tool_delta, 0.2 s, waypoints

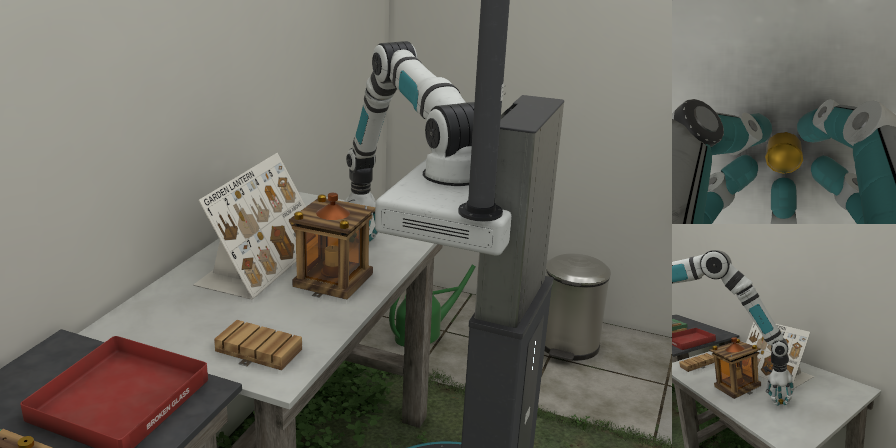R 69 1055 2282, 0 100 0, -11 0 99, 38, tips 0 -27 146, 27 -9 146, 16 22 146, -16 21 147, -25 -8 146. Base. Camera 1073, 0 41 91, 100 1 0

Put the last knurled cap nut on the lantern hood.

R500500502500500500492t500501500i498500500m499499500r501500500l501500500 B500500500
